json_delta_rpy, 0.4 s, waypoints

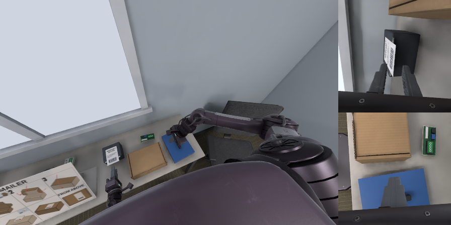R 400 -158 192, 16 38 -91, 99 0 17, 0. L 398 233 89, 96 3 -27, -27 -1 -96, 26. Base. Camera 124 -29 877, 57 -24 -79, -38 -92 0

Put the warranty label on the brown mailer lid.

{"right": {"position": {"x": 0.3, "y": -0.2, "z": -0.1}, "rotation": {"roll": -0.1, "pitch": 0.0, "yaw": 0.0}}, "left": {"position": {"x": 51.9, "y": 4.1, "z": -11.7}, "rotation": {"roll": 0.0, "pitch": -5.7, "yaw": -0.1}}, "base": {"forward": 0.0, "left": 0.2, "turn_left": 0.0}}
